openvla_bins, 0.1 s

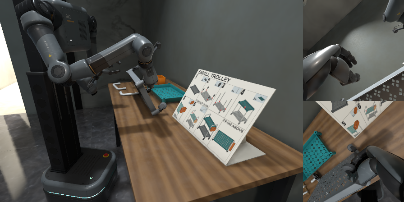R -18 -112 879, -25 13 96, 48 88 1, 19, tips 16 28 123, 25 63 125, 6 63 124, -14 42 56. L -200 -206 996, 96 1 29, -11 94 33, 29, tips 17 -24 123, 26 -70 125, 6 -70 125, -13 -40 67. Base. Camera 413, 0 -94 -35

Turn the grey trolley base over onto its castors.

139 127 131 125 123 140 10 128 128 128 128 128 128 128 128 128 128 128 128 128 128 128 128 128 128 79 128 128 128 128 128 128 128 128 128 128 128 128 128 128 128
